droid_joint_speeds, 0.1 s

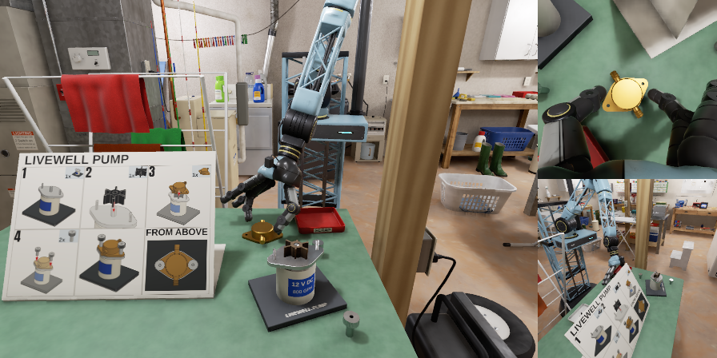R joints -23 40 -27 126 9 -12 108, 713 -78 930, 50 -27 -82, -39 -92 7, 71, tips 0 -48 175, 30 124 157, 0 46 178, -30 124 157. Torso joints 565. Base. Camera 1400 73 1316, -92 -18 -36, -19 98 -1

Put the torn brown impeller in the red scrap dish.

[-0.05, -0.41, -0.12, 0.04, -0.10, 0.29, -0.21, 0.65, 0.000, 0.037, 0.000, 0.000, 0.000, 0.000, 0.000, -0.034, 0.000, 0.000, 0.000, 0.000, 0.000, 0.000, 0.000, 0.00]
